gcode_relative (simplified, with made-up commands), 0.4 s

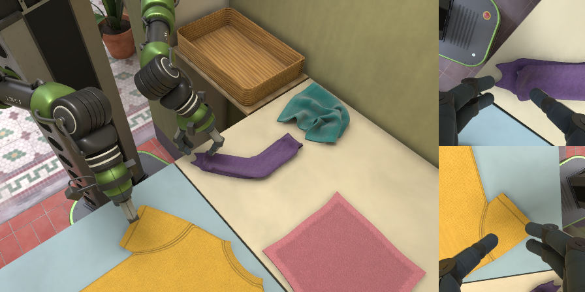R 331 -228 112, 1 -1 -100, -91 42 -1, 33, tips 0 -26 146, 12 24 146, -12 24 147. L 346 14 56, 4 1 -100, 94 33 5, 42, tips 0 30 146, 12 -29 147, -12 -29 147. Base. Camera 683 -412 776, -33 51 -79, 84 54 0

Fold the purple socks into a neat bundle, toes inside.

T1 G91 G1 X0.0 Y0.0 Z0.0 A0.0 B0.0 C0.0 S32.8
T2 G91 G1 X-2.2 Y1.5 Z-13.1 A0.4 B-0.2 C-0.5 S44.9
T2 M100 (thumb) 0.0 1.8 0.0
T2 M100 (index) 0.0 -2.0 0.1
T2 M100 (middle) 0.0 -2.0 0.1
